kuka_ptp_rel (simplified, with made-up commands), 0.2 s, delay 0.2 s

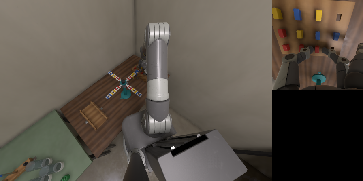R joints 18 46 -1 94 -9 45 120, 628 -185 90, 3 2 -100, -89 -46 -4, 27, tips 0 -26 176, 30 124 157, 0 24 177, -30 125 157. Torso joints 756. Base. Camera 2 133 869, 47 -18 -86, -36 -93 0

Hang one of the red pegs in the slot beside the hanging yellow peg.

PTP_REL {A1 -0.01, A2 0.05, A3 -0.01, A4 -0.06, A5 -0.01, A6 0.04, A7 0.00}
GRIP(18.9)
SET_thumb({thumb_x 0.0, thumb_y 4.7, thumb_z 0.1})
SET_middle({middle_x 0.0, middle_y -3.4, middle_z 0.9})
